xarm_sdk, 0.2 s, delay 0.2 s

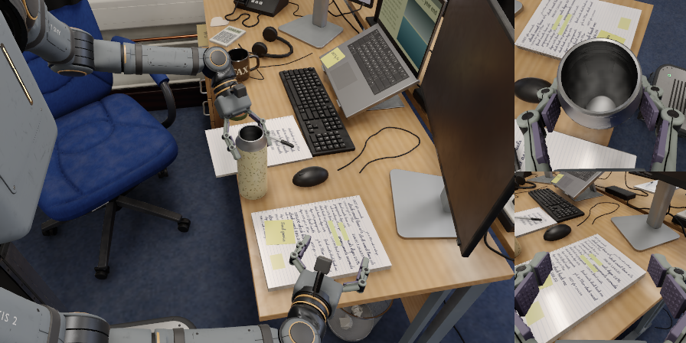R 577 0 167, 54 81 -21, 83 -55 -1, 106. L 450 315 163, 29 -71 -64, -93 -38 0, 75. Camera 372 -408 872, 8 67 -74, 99 -14 -1
right.set_servo_cartesian([577.2, -0.3, 166.6, -178.3, -77.8, 54.7])
right.set_gripper_position(850)
left.set_servo_cartesian([449.7, 314.9, 163.4, -179.7, -50.0, -68.1])
left.set_gripper_position(604)

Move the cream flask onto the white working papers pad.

right.set_servo_cartesian([577.2, -0.5, 166.5, -178.3, -77.8, 54.7])
left.set_servo_cartesian([464.3, 298.4, 182.1, -180.0, -50.0, -67.9])
left.set_gripper_position(526)
